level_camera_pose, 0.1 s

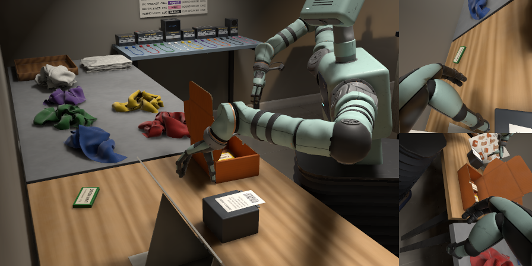R 225 542 1729, -9 100 1, -36 -2 -93, 50, tips 13 8 104, 18 71 105, 3 71 105. L -14 544 1070, -3 100 -6, 92 0 -40, 77, tips 12 5 105, 18 -84 105, 3 -84 106. Base. Camera 686, -1 37 93, 100 2 0
R556635682491600501464498407050t500500500i500500500m500500500 L496636517497600494592500460077t500500500i500500500m500500500 B500500500

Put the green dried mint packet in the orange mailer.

R556635682491600501464498407051m500501500 L484637521497600494595500467077
